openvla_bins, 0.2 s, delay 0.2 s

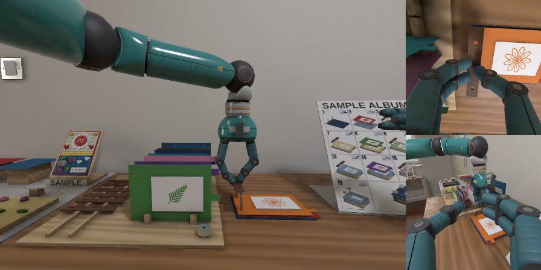R 324 -26 333, -92 -3 39, 40 -7 92, 26, tips 0 -22 145, 12 21 146, -12 21 147. L 81 100 480, 0 99 11, 100 0 -3, 3, tips 0 9 145, 12 -11 147, -12 -11 146. Base. Head 36 4. Camera 212, 0 -100 -8

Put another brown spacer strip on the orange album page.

128 128 128 128 128 128 52 128 128 128 128 128 128 128 128 128 128 132 128 128 128 128 0 128 128 128 128 128 128 128 128 128 128 128 128 128 128
